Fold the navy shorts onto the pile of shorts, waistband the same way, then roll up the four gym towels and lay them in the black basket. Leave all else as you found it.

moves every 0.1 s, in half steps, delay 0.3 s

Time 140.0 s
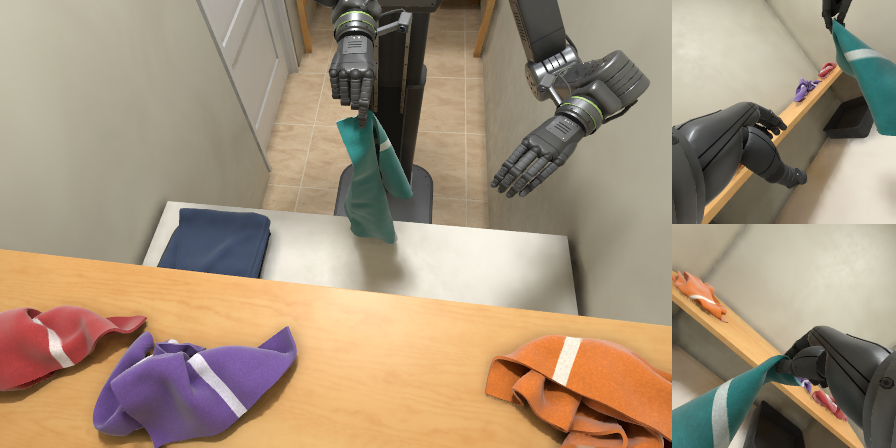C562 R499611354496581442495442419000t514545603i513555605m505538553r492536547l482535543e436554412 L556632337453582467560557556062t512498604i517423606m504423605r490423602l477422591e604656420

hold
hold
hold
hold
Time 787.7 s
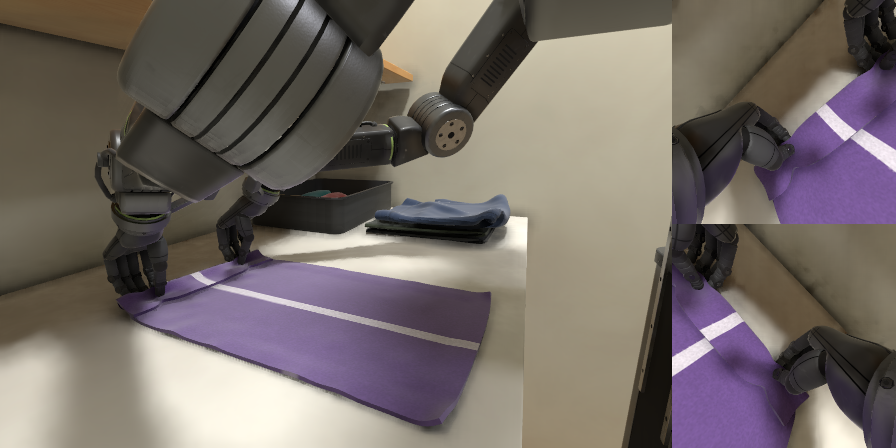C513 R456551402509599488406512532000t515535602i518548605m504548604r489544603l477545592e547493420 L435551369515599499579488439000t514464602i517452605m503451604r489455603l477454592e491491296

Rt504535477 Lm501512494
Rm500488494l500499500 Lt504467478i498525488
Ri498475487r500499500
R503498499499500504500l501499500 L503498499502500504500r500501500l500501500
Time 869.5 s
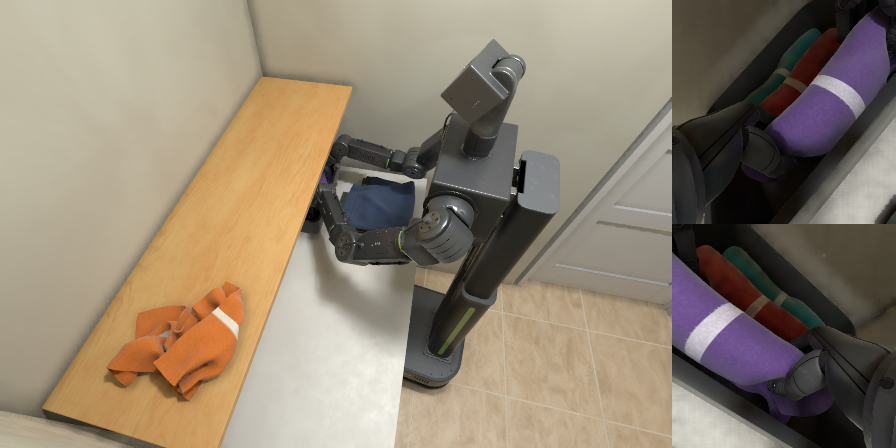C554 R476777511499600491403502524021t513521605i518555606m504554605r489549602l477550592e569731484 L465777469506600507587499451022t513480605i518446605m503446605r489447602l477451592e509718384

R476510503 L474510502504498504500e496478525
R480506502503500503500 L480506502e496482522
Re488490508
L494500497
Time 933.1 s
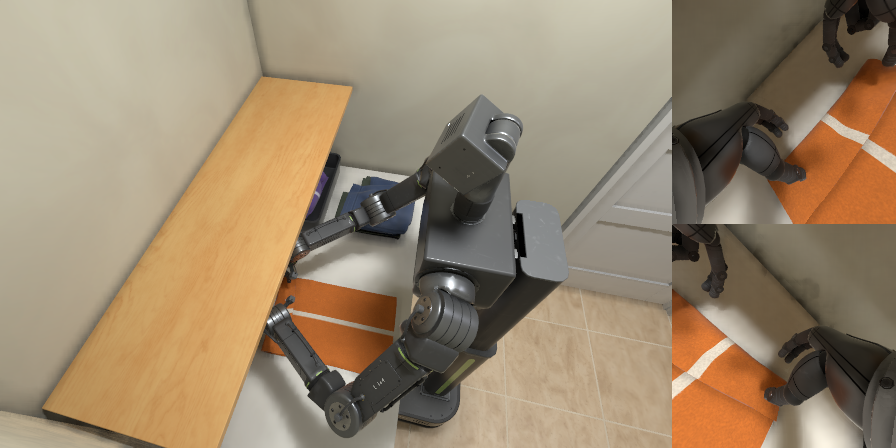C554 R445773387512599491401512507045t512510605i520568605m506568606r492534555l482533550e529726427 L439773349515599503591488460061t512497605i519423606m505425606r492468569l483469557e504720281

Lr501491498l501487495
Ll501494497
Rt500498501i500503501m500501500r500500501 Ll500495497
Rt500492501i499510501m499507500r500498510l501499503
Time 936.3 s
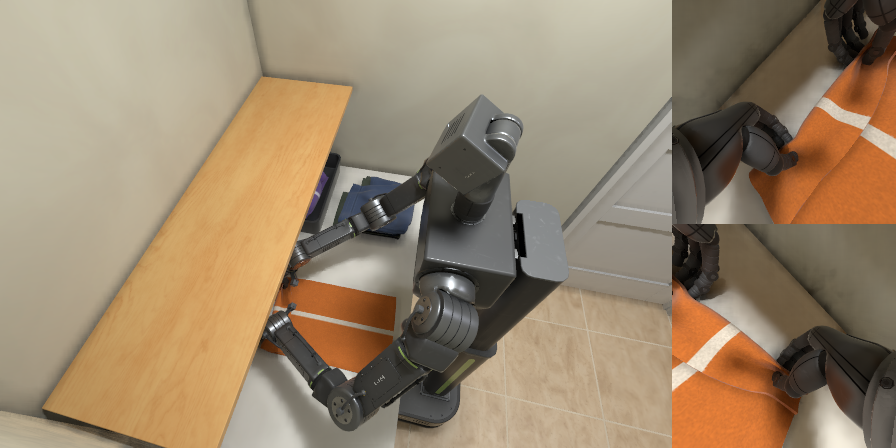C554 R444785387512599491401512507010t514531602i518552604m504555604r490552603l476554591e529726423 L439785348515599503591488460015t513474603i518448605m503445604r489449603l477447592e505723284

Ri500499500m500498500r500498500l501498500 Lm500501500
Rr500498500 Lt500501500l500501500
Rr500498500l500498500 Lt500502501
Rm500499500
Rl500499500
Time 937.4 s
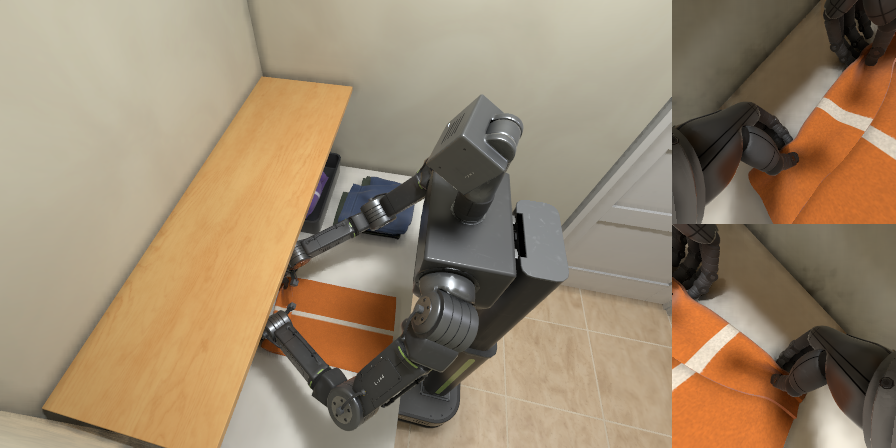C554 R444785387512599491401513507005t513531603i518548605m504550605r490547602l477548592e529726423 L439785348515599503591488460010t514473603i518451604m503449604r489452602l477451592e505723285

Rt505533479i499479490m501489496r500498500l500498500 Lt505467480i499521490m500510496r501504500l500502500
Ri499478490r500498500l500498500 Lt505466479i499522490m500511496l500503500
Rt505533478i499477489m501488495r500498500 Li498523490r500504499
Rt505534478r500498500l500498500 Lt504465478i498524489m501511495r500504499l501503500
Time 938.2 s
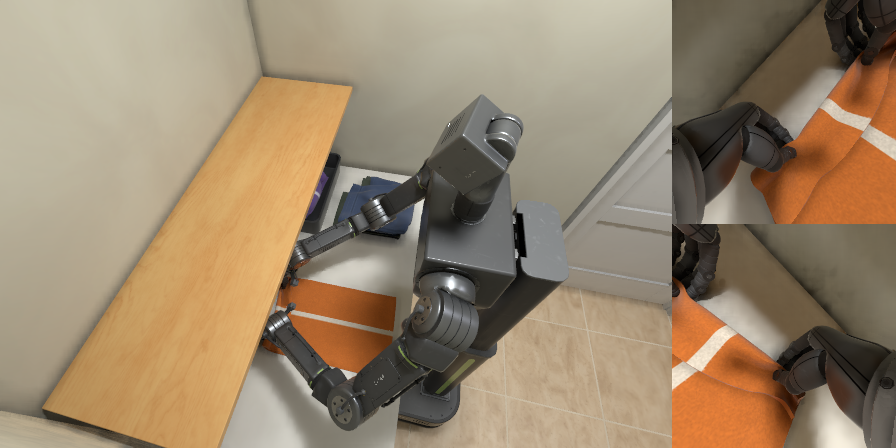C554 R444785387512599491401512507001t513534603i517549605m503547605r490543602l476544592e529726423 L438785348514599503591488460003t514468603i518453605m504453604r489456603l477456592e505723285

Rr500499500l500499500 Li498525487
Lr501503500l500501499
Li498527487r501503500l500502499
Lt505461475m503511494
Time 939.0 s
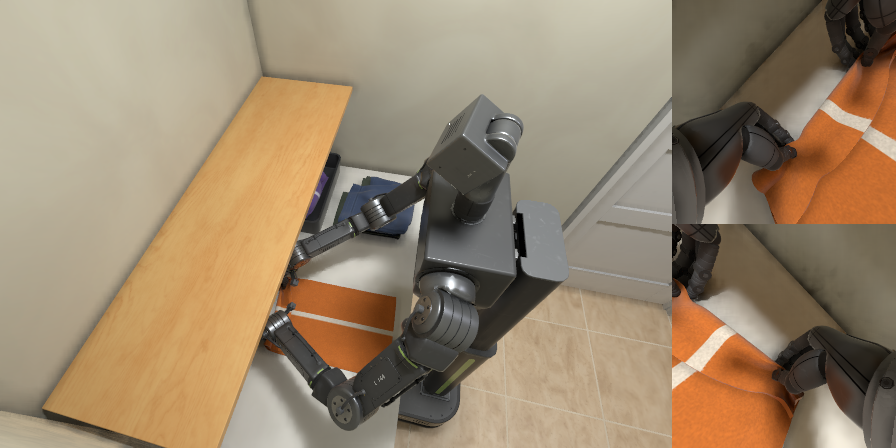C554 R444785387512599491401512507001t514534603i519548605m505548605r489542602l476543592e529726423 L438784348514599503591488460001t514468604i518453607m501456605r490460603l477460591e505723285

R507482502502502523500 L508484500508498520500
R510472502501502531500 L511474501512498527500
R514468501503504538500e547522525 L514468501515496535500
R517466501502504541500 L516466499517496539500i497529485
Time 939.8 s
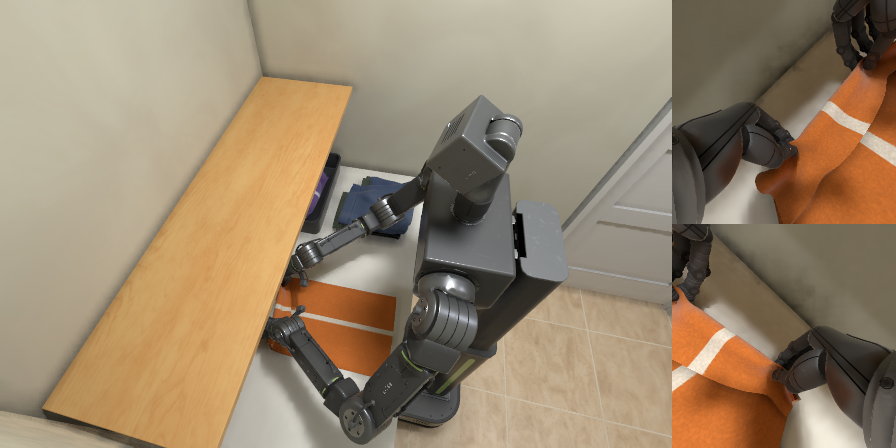C554 R445779387488599493401488510001t514534603i519548606m505547605r489541603l476543592e537731427 L439779348493599512592511462001t516467604i518452607m507455606r490461602l477460591e512725279

R523478495504504545500l501499500 L523476495517496542500
R526478495504504545500m499486493 L526478495518498543500
R529480493504504545500 L529480493518496543500t504462475i497531484
R534484493504504545500e565518476 L531484493518496543500m503514492
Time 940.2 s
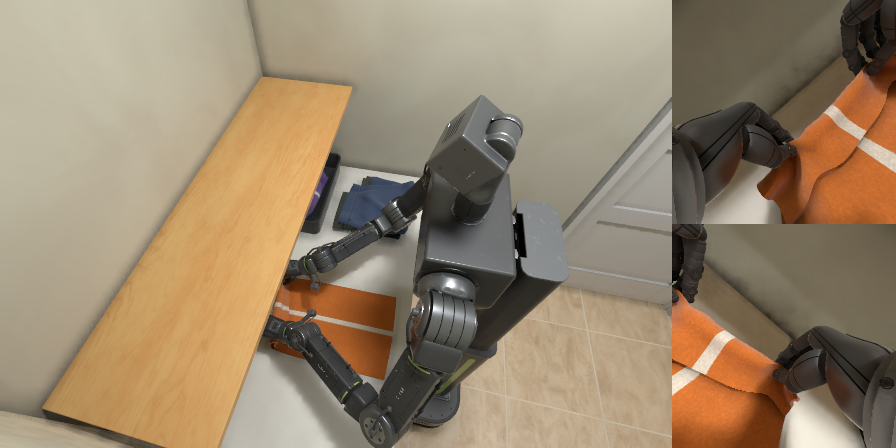C554 R447775387464593495407465511001t514535603i519549606m505548606r489541603l476543592e547735427 L441775348471593521588535466000t515466603i518451607m502455606r490461602l477460591e523729276

R540490490504502543500e554512485 L536490492517496539500
R543496491503502538500e544506498 L540496490513496535500
R544500489503502533500 L543502491511496530500
R544502489502502528500 L544504489510496526500
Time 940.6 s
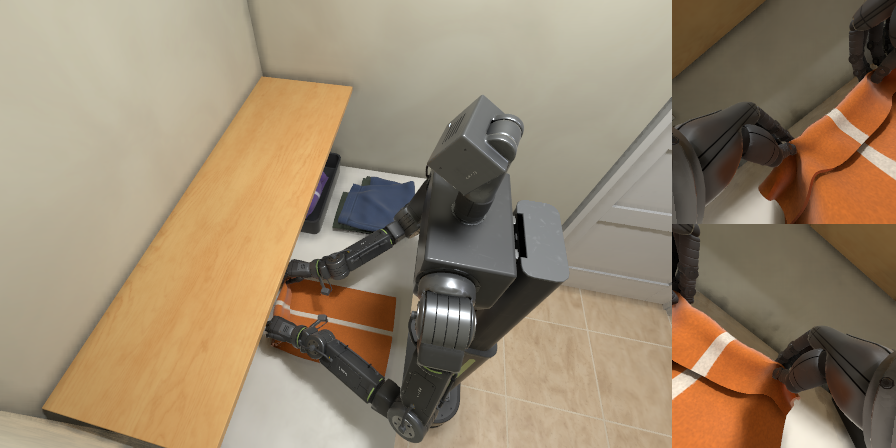C554 R451772386442582498419443512001t515536603i519550606m506548606r489541603l477542592e558739424 L444771347450582529577557473000t516464603i518450607m502455606r490461602l477460591e540735281

R544502489500502521500t504534477i497473486 L543506488508496520500
R543504488501500516500 L542506489505498514500
R540506490r500499499 L539506489502498509500
R534508490 L536508492
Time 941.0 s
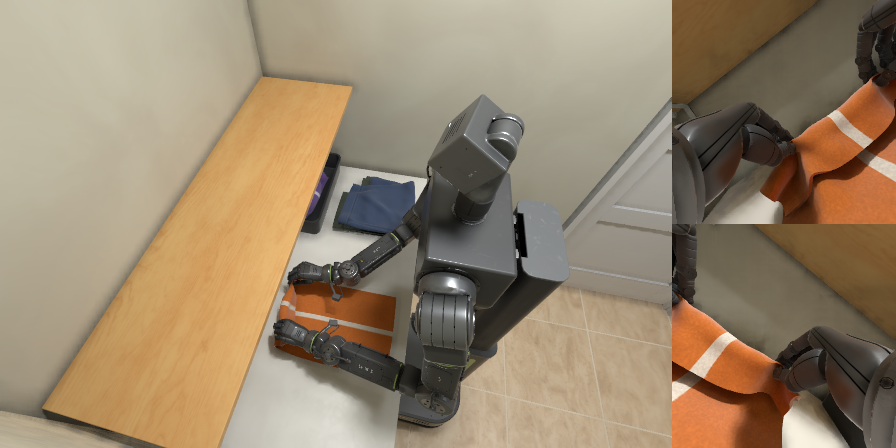C554 R457771384429570501430429512000t515536602i519550606m506548606r489541603l477542592e565739423 L450771346438570534567570478000t516464603i518450607m502455606r490461602l477460591e557739294

R529510493 L530510494
R523508495 L523508495m503515492
R516506496 L516506496
hold
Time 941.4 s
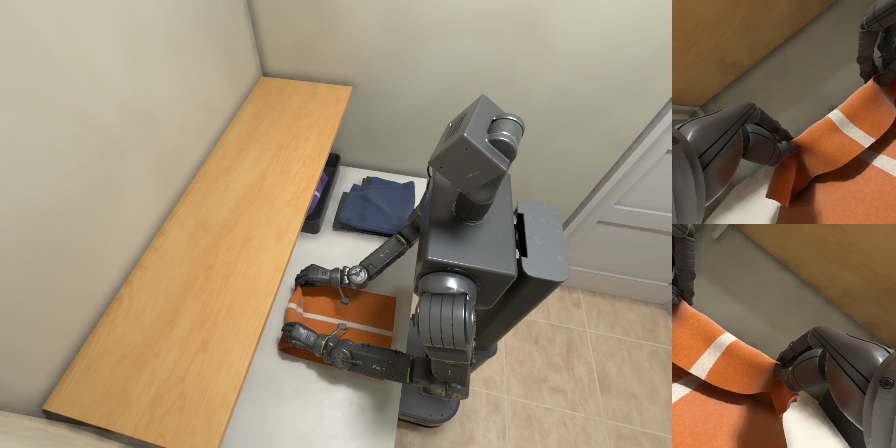C554 R463772382425567501434426512000t515536602i518550606m506548606r489540602l477542592e569740424 L456772344434567534564574480000t516464603i518450607m502455606r490461602l477460591e566738302

Li496533483
hold
hold
hold
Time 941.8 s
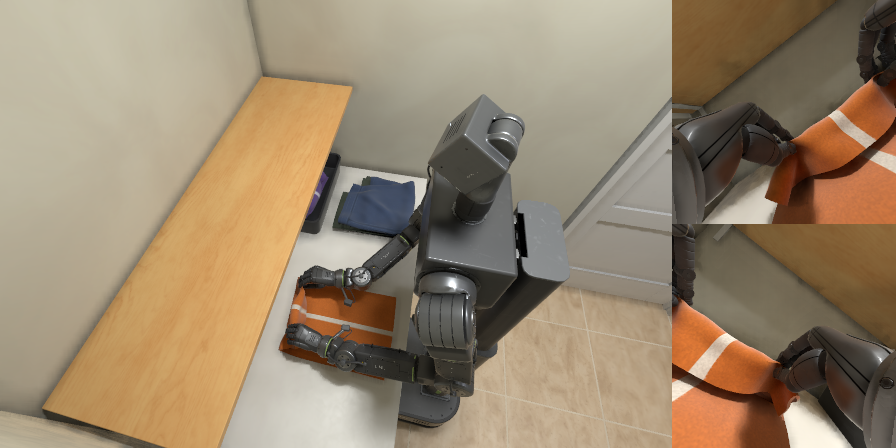C554 R465773382425566501434426512000t515536602i518550606m506548606r489540602l477542592e570740424 L459773344434567534564574480000t516464603i518450608m501455606r490461602l477460591e569737303

hold
R496496501 L496496501
R487492504 L487492504
R477490507 L478490506
R467488508 L471490507
R463492510 L467492508
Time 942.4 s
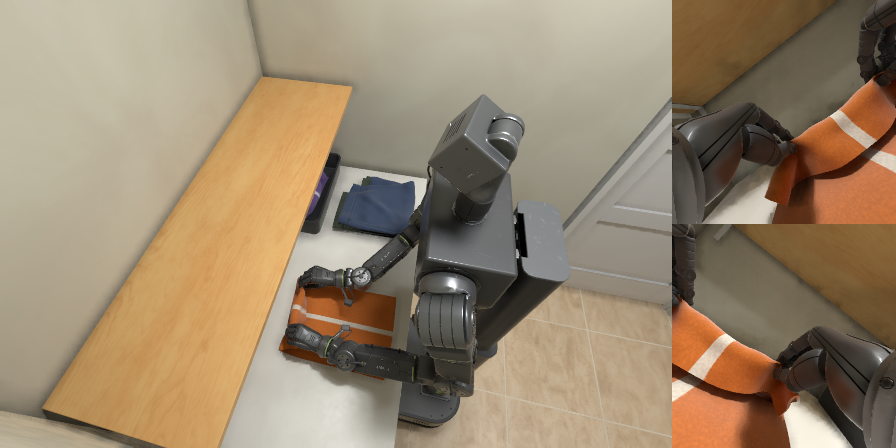C554 R465773382425567501434426512000t515536602i518550606m506548606r489540602l477542592e570740424 L458773344434567534564574480000t516464603i519450608m501456606r490462602l477460591e569737303

R460494510 L463494510
R461498511 L463498510
R461500511 L463500510
R466506510499500499500 L467506508
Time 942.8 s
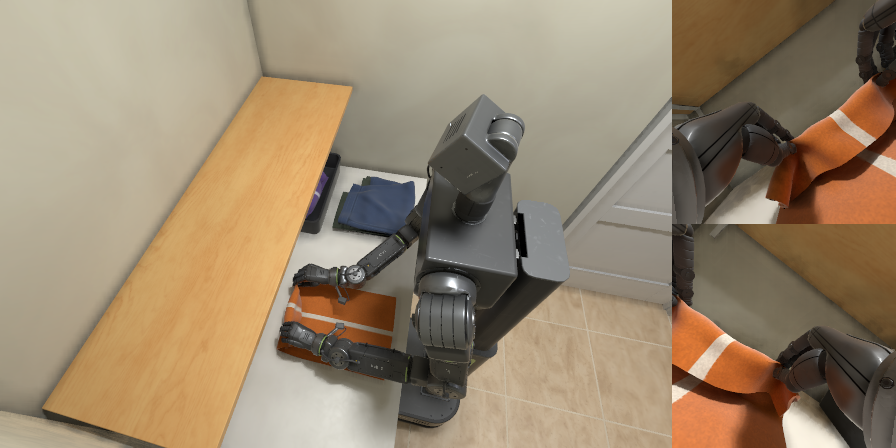C554 R460772383425567501434426512000t515536602i518550606m506548606r489540602l477542592e567740423 L453772345434567534564574480000t516464603i519450608m501456606r490462602l477460591e565738302

R471510507 L473510506499500499500
R480512505500500497500 L480510505
R486510502500500497500 L489510502
L494506503
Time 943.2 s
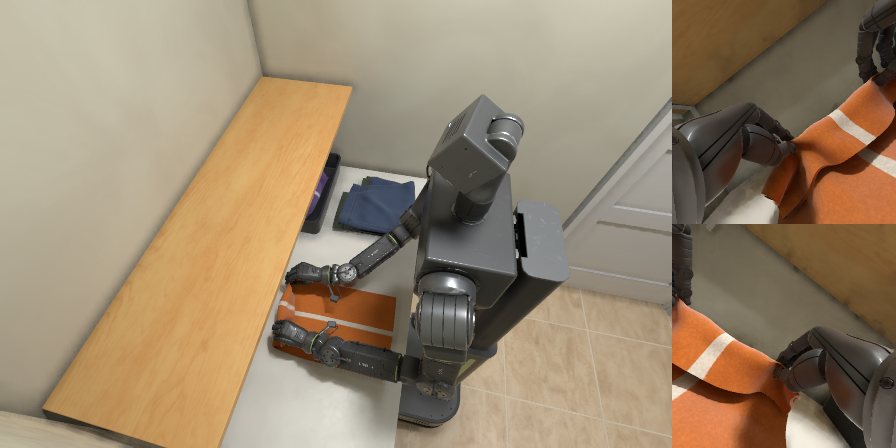C554 R453772385426567500434426512000t515536602i518550606m506548606r489540602l477542592e562739423 L447772346434567534564574480000t516464603i519450608m501456606r490462602l477460591e558740303

R499502501
hold
hold
R501504501 L503504500500500497500
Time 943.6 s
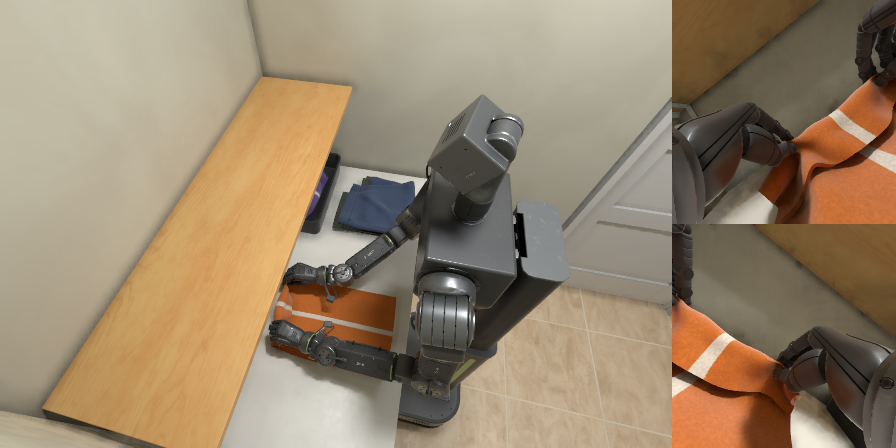C554 R451774385427568500433427512000t515536602i518550606m506548606r489540602l477542592e559739422 L445774347434567534565573479000t516464603i519450608m501456606r490462602l477460591e555740304

R503510500 L503508500
R504514499 L507510499
R510512496 L513506496500500500500
R520508495500500503500 L522502494500500503500
R529504493 L527496494501500504500
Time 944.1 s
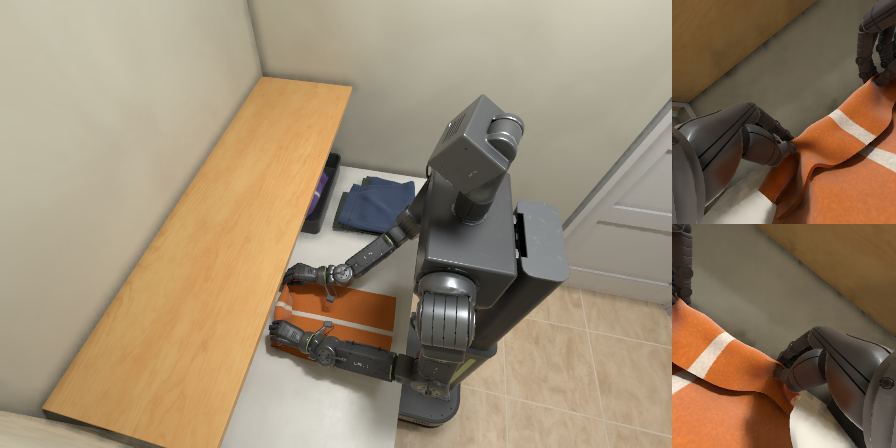C554 R451775386427568500433427512000t515536602i518550606m506548606r489540602l477542592e559739422 L445775347435568534566573479000t516464603i519450608m501456606r490462602l477460591e555740304

R531500493 L530494494501500504500
R533500494500500503500 L530492494
R533498494 L530494494
R531498493 L530494494
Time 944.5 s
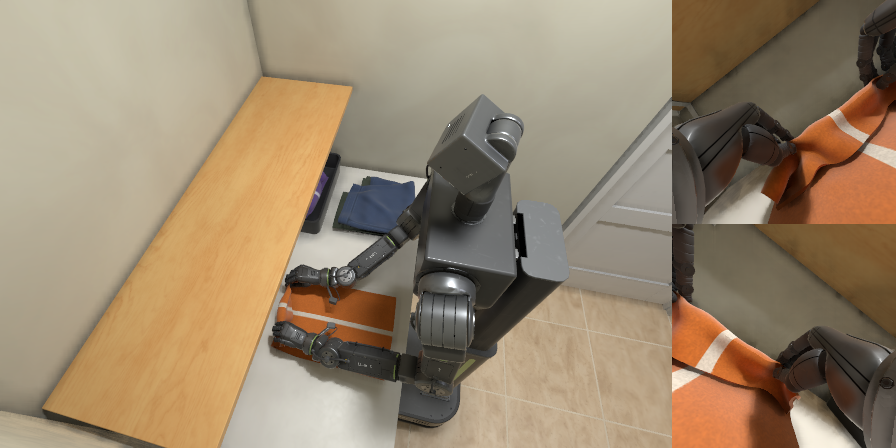C554 R454777385426567500433426512000t515536602i518550606m506548606r489540602l477542592e560739422 L448775346435568534565573479000t516464603i519450608m501456606r490462602l477460591e557740304

R533498492 L531496493
R533500492 L531500493
R531502493 L529502493
R527504494 L524504494
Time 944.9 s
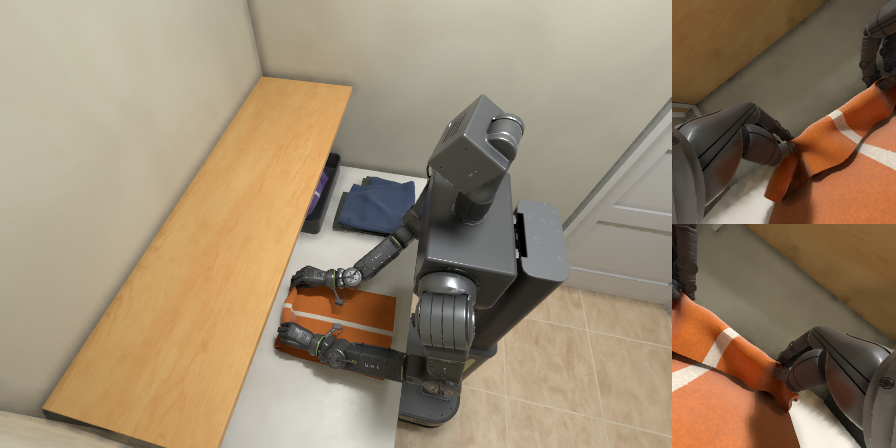C554 R459776384425567500434426512000t515536602i518550606m506548606r489540602l477542592e564739423 L452775345434567534564574480000t516464603i519450608m501456606r490462602l477460591e562739304

R520504495 L520504495
R516504496 L516502496
hold
hold
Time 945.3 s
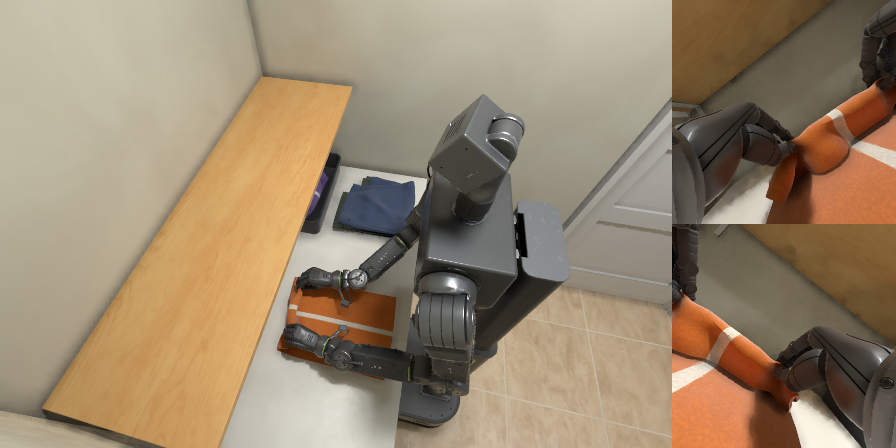C554 R463777382425567500434426512000t515536602i518550606m506548606r489540602l477542592e567740423 L457775344434567534564574480000t516464603i519450608m501456606r490462602l477460591e566738304

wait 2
R506500500 L504500499
R510500499 L510500499
R514500498 L516500496
R516500496 L520500495
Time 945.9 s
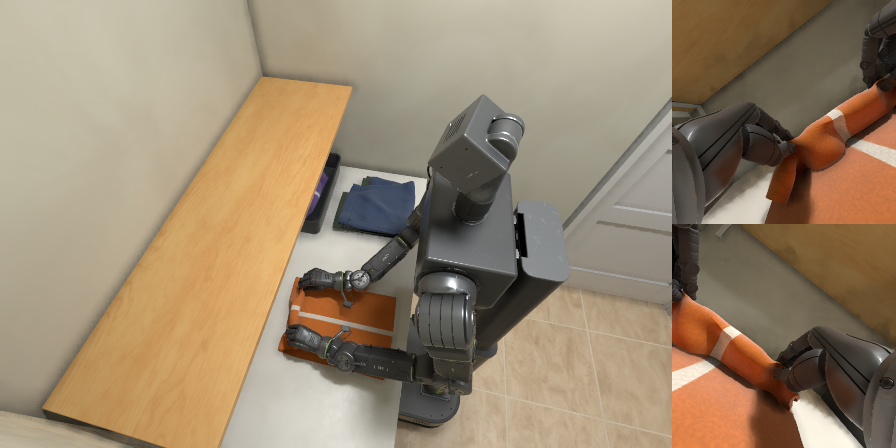C554 R465777382425566500434426512000t515536602i518550606m506548606r489540602l477542592e568740423 L458775344434567534564574480000t516464603i519450608m501456606r490462602l477460591e568738304

R517502495 L522502494e519496509
R516504496500500497500 L523504495500500500500
R514506495500500494500 L520506498500500497500
R511504498 L516506496499500496500
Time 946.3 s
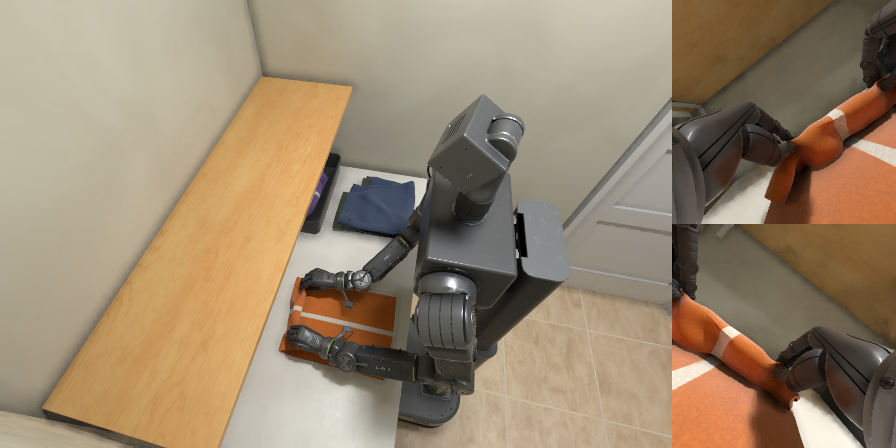C554 R466778382425566500434426512000t515536602i518550606m506548606r489540602l477542592e570740423 L460776343434567534564574480000t516464603i519450608m501456606r490462602l477460591e569737304

R509504498499500496500 L511506498
L510506496497500497500
hold
R503500500
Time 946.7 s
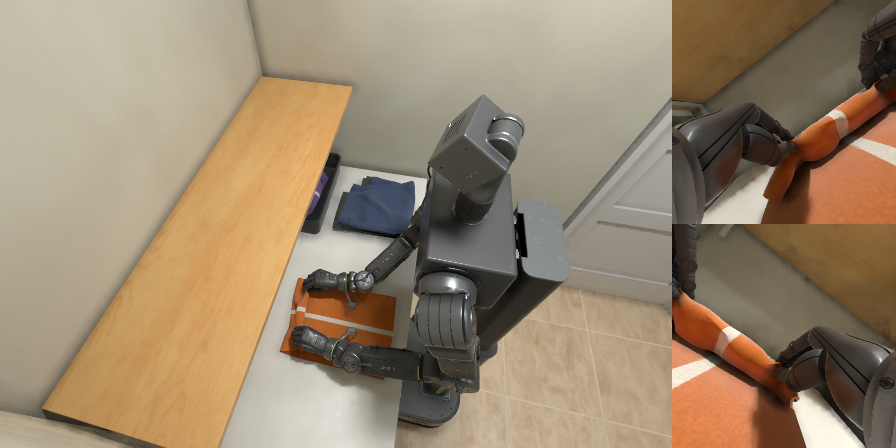C554 R468779381427568500432427512000t515536602i518550606m506548606r489540602l477542592e571740423 L463776343435568534565573480000t516464603i519450608m501456606r490462602l477460591e572737304

hold
hold
R501498499501500499500
R500500500500500497500 L500504500500500497500
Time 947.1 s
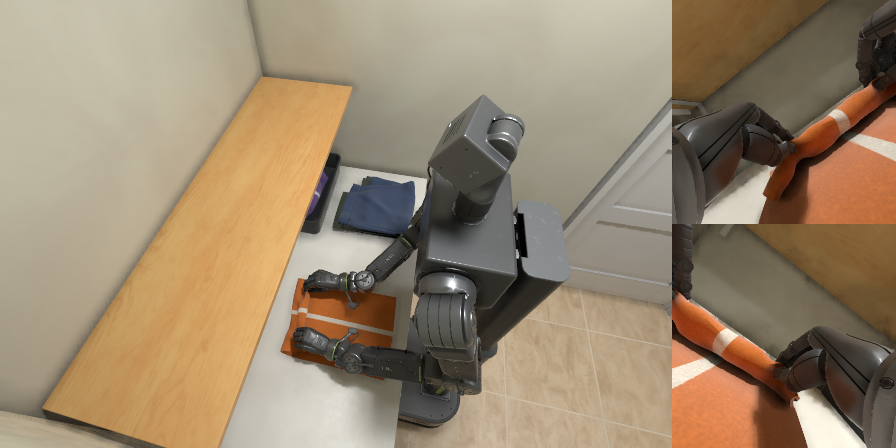C554 R469779381427569500432428512000t515536602i518550606m506548606r489540602l477542592e572740423 L464777342436569533566572479000t516464603i519450608m501456606r490462602l477460591e573736304

R500502500500500494500 L499508501499500496500
R499506501499500493500 L491512502498502491500
R497508500499498490500 L487514504496502490500
R494508500499498490500 L483514505496502490500
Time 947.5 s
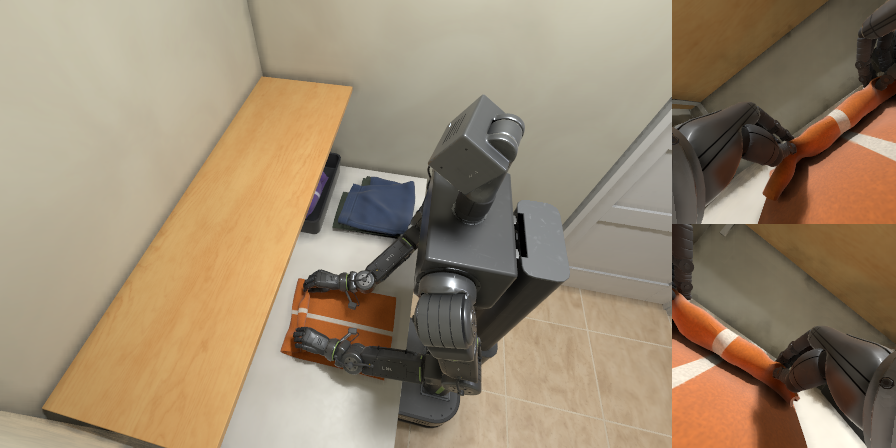C554 R469779381428570500431429512000t515536602i518550606m506548606r489540602l477542592e572740423 L464778342436570533567571479000t516464603i519450608m501456606r490462602l477460591e573736303

R491508502499498490500 L480512505496500493500
R488506505 L480508505497500494500
R488504505500500494500 L481506503
R487502504 L484502504
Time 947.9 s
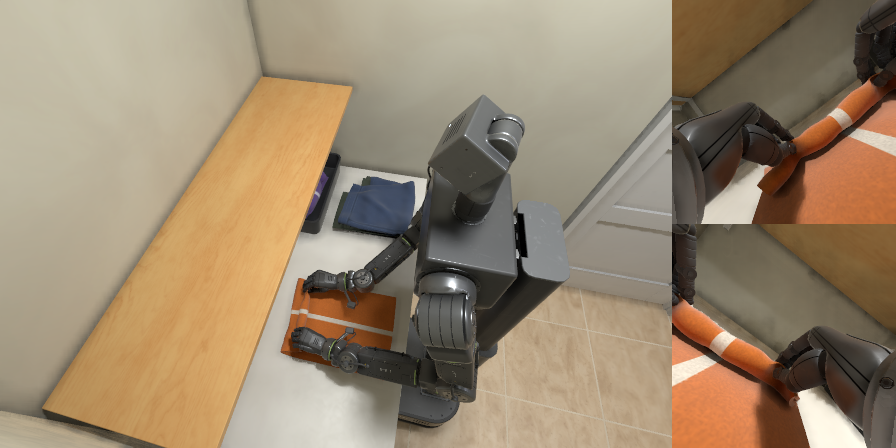C554 R468780381432573499427432512000t515536602i518550606m506548606r489540602l477542592e572740422 L462780343440573532570567477000t516464603i519450607m501456606r490462602l477460591e569737300

L489502502499500499500
R493500501
hold
hold
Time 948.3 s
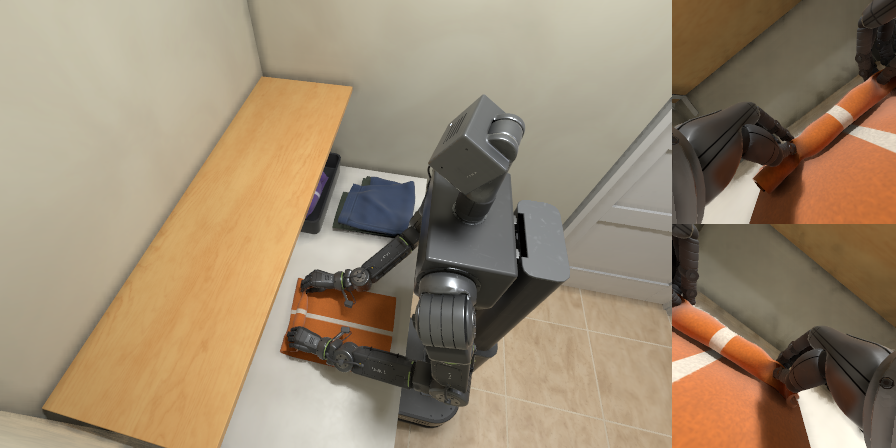C554 R466781382434575499425435512000t515536602i518550606m506548606r489540602l477542592e571740422 L459781343442575532571566476000t516464603i519450608m501456606r490462602l477460591e565738298

hold
R507500499499500484500t504533478 L503500500495502486500t503464476i496531484
R513500499497498470500t502523488i498481492m498491495r500506501l498505501 L510500499490502474500t501475486i497523490m503507495r499494501l499494502
R517498495498496459500t499500499i499498498m497504498r499516501l498513501 L516498496485504463500t497500498i499504497m502493499r499486501l498485502
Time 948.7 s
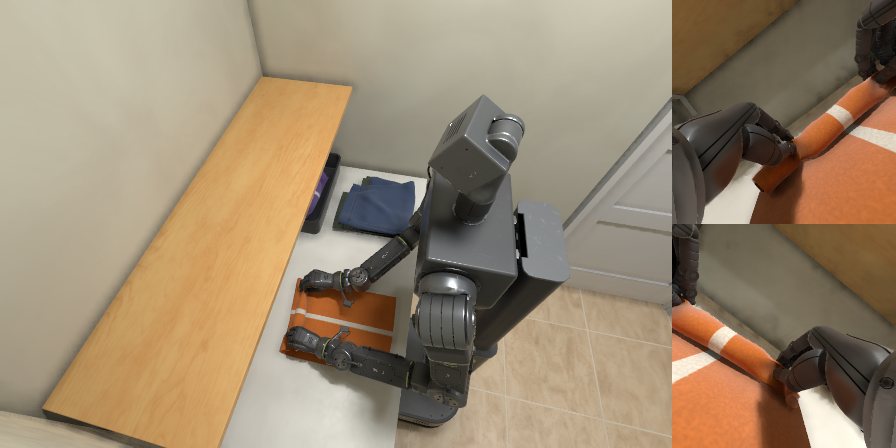C554 R466781382434575499425435512000t515536602i518550606m506548606r489540602l477542592e570740422 L458781344442575531572565476000t516464603i519450608m501456606r490462602l477460591e564738298

R519496494496496455500t499482502i500511499m498512499r500518501l499519500 L520500495482504457500t496518502i499489499m502486500r499479500l500477500
R514498495497494452500t499479502i502512499m499514499r500517500 L517500495482504454500t496521501i498488497m501484499r500485499
R509498498495494450500t499478501i501513499r501509499 L513502496481504452500t496521501i499487498m502486499r501492499l502490499
R504500499495494450500t500491500i501505500m500504500r500505499l501506500 L507502499481506452500t499509500i500494499m501494499r501494500l501496499
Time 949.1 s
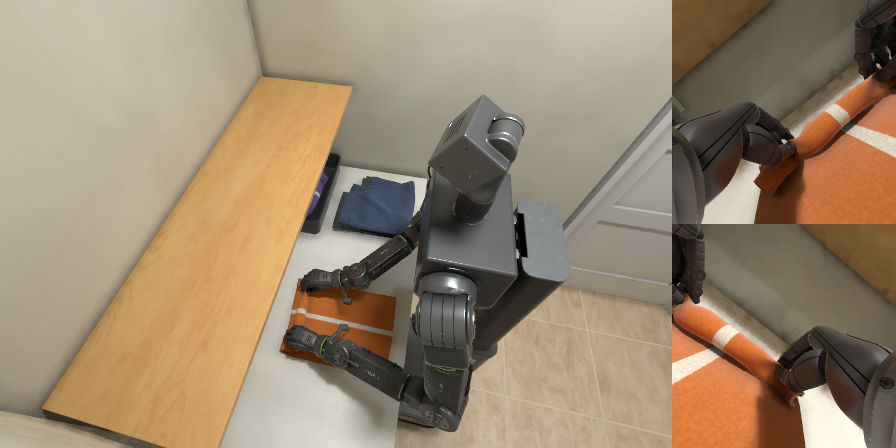C554 R468782382446584498416447512004t513535603i516552606m504551606r489549603l475550593e572740421 L460781344453584528579554472003t516465603i519448607m502451606r489453603l475451593e559736286

R503498497495494450500t500499500i500501500r500502500l501504500e441490524 L506500500479506454500t500502500i500499500m500499500
R500500497495494450500 L501498501479506454500t501498500r500497500
R499496499497494452500i500499500 L500496500481506455500i500502500
R500492500497496462500i500499500 L499492501486506464500e425474495
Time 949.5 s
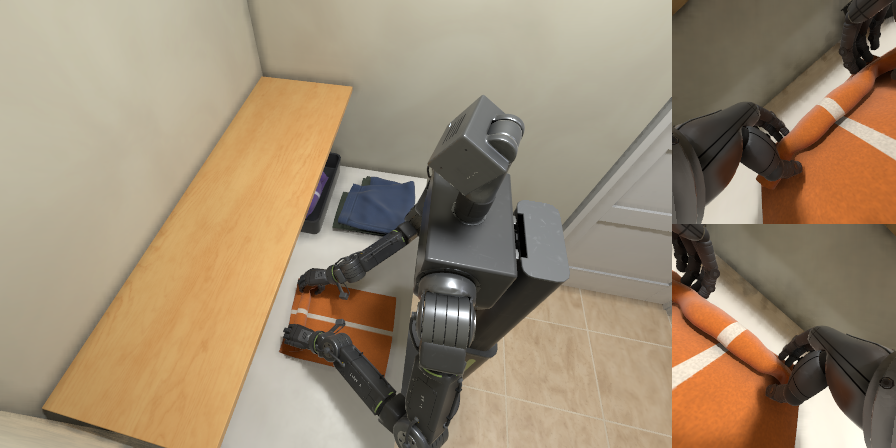C554 R470782381471595494405471511037t513514604i518564605m503563605r489562602l476563592e567740425 L462782343476595519589529466038t512486605i518436605m504436605r490439602l477436592e542730270

R499484501497496473500 L499484501490504474500t500499500i500502500
R496476501498498483500 L496476504494502481500
R491468502498498486500 L491468505495502486500i500502500
R481464503499500484500 L480464508495502486500
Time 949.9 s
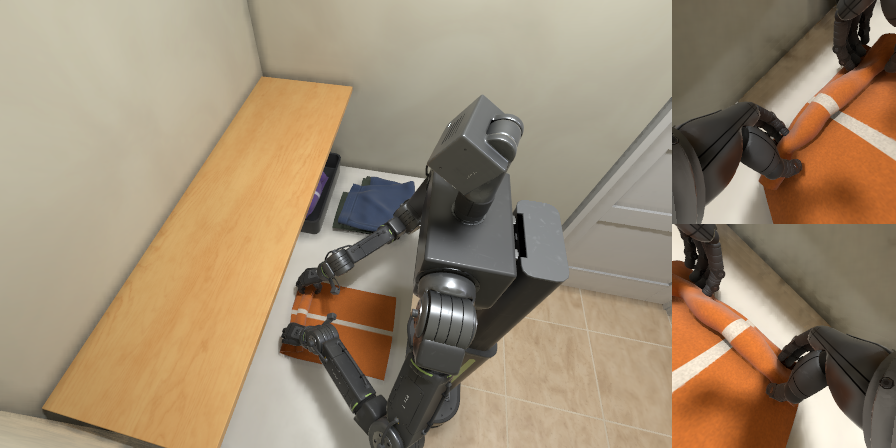C554 R470782381495600492401496509034t513516604i518563605m504563605r489563602l477565592e558738427 L462782342499600510592505462035t513484604i518437605m503437605r490437602l477436591e528725268

R470466506499498484500e442480507 L470466509494502484500i500500501
R458472511499498482500e427472515 L458472511494502484500i500499500
R453478513498498483500e420464522 L453478513494502484500
R457484512499500484500e430466518 L457484512494502487500
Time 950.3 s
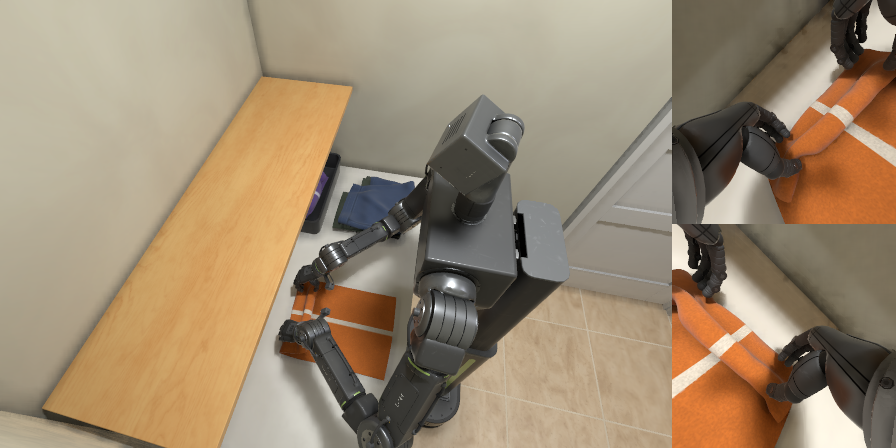C554 R468777381504600491400505508034t513516604i518562605m504563605r489563602l477565592e553737427 L461777343508599506592495461033t513484604i518439605m503437605r490437602l477436591e521723268

R467490511499500490500e446472515 L467488511
R481494506 L481492506
L493494504499500499500
R499496501
